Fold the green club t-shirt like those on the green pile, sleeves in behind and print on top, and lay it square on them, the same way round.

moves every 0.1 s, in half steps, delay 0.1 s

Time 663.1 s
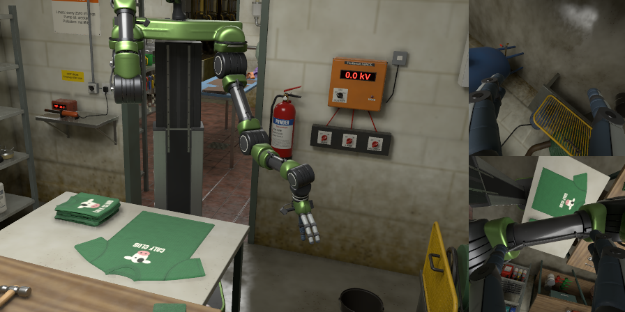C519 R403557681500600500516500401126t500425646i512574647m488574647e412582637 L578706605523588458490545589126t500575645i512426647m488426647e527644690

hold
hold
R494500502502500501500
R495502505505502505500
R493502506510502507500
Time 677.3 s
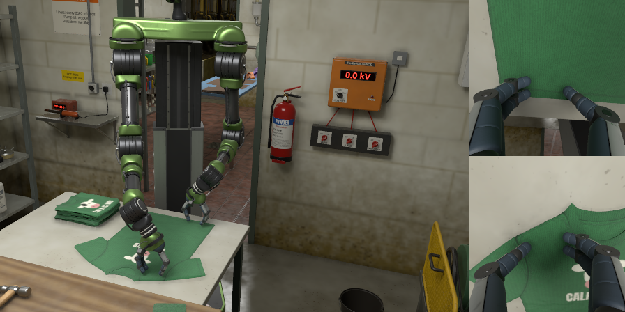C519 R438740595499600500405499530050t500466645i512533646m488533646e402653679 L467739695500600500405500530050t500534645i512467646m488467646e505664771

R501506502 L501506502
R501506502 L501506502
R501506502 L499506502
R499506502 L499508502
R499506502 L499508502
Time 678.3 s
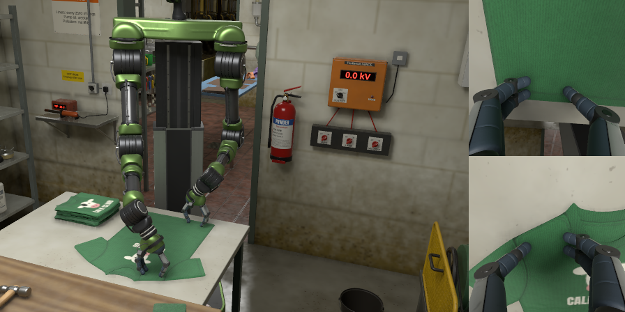C519 R438742595499600500405499530050t500466645i512533647m488533646e402652678 L468742695500600500405500530050t500534645i512467646m488467646e505664770

hold
L501504502t500500501
R499504502m500501500
L501504502501500502500
Rt500498500
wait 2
Rt500505500i500495500m500495500 Lt500494500i500505500m500505500
hold
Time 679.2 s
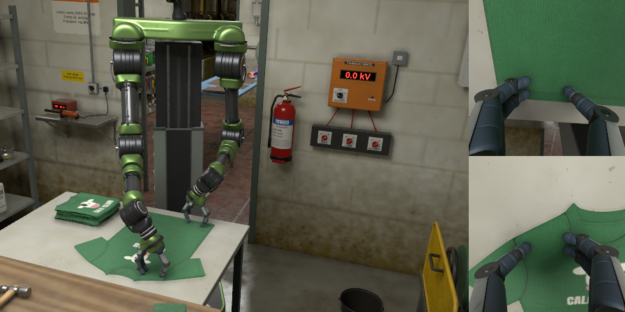C519 R438741595499600500405499530050t500466646i512533647m488533647e402652678 L468742695500600500404500530050t500534646i512467647m488467647e505664770

Ri500494500 L499504502i500505500m500505500
Rt500505500i500494500m500495500 Lt500494500i500505500m500505500
R499502502t500505500i500494500m500495500 Lt500494500i500505500m500505500
Rt500505500i500494500m500495500 L501504502t500494500i500505500m500505500
R499504502t500505500i500494500m500495500 Lt500494500i500505500m500505500
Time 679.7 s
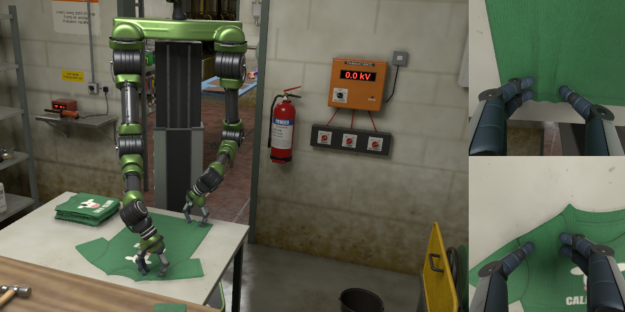C519 R438741595499600500405499530038t500472646i512527647m488527647e402652678 L467742695500600500404500530037t500527646i512473647m488473647e505664770

Rt500505500i500494500m500495500 Lt500494499i500505500m500505500
Rt500505500i500494500m500495500 Lt500494499i500505500m500505500
Rt500505500i500494500m500495500 Lt500494500i500505500m500505500
Rt500505500i500494500m500495500 L501506502i500505500m500505500
Rt500505500i500494500m500495500 Lt500495500i500505500m500504500
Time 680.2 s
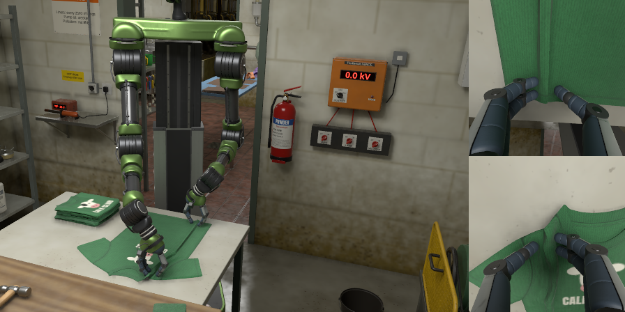C519 R438741595499600500405499530024t500479645i512519647m488520646e402652678 L467742695500600500404500530022t500519645i512479646m488480646e505664770

Rt500505500i500494500m500495500 Lt500495500i500505500m500504500
Rt500505500i500494500m500496500 L501504504t500495500i500504500m500504500
Rt500505500i500494500m500496500 Lt500495500i500504500m500504500
Rt500505500i500494500m500496500 Lt500495500i500504500m500504500
R499504504t500505500i500494500m500496500 L501506504t500495500i500504500m500504500
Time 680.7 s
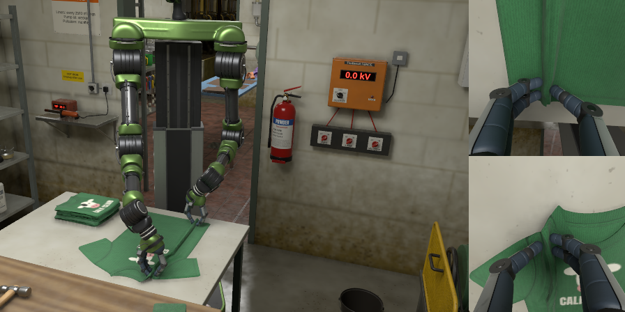C519 R438741595499600500405500530010t500486645i512512647m488514646e402652678 L467742695499600500404499530010t500513645i512485646m488485646e505664770

Rt500505500i500494500m500495500 Lt500495500i500504500m500504500
Rt500505500i500494499m500495500 Lt500495500i500505500m500504500
Rt500503500i500493499m500495500 Lt500499500m500505500
Rt500501499i500498499m500494500 L501504502t500501500i500505500m500505500
R499504504m500493499 Li500506500m500506500
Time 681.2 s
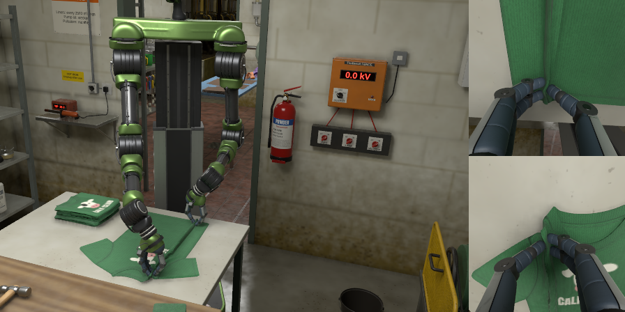C519 R438741595499600499405500530003t500489646i512508648m488510647e402652678 L467742695500600500404500530002t500508646i512489647m488489647e505664770

Rm500493499 Li500506500m500506500
Rt500507497i500494497m500495497 L499506504i500507499m500507499
Rt500517492i500486494m500488494 L499506504i500507499m500507499
Rt500525487i500480490m500482490 Lt500494498i500505498m500505498
Rt500527485i500479489m500480489 Lt500484493i500512494m500512494
R499504502 L499504504t500476487i500519490m500519490
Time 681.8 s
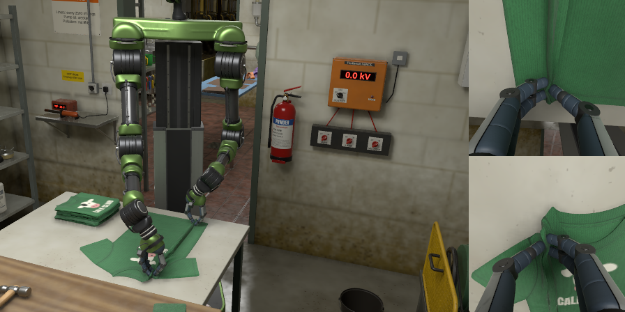C519 R438741595499600500405499530001t500489645i512506647m488507647e402652678 L468741694500600500404500530000t500511646i512494648m488494647e505664770

Rt500526486 Lt500474485i500521489m500521489
Rm500480490 L501504504
hold
L501506502
hold
hold
hold
hold
R499506502
R499504502
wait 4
L501504504
hold
hold
hold
L499506502
hold
hold
hold
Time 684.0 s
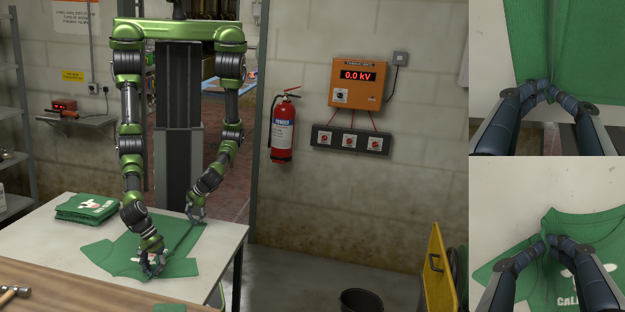C519 R438741595499600500405499530000t500489645i512506647m488507647e402652678 L467742695500600500404500530000t500509645i512495647m488495646e505664770

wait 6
R497500503 L499500504
R493496504 L495496505
R490490503 L493490506
R488484503 L491484507
R488478503500498500500 L490480509
R487476504 L488478510
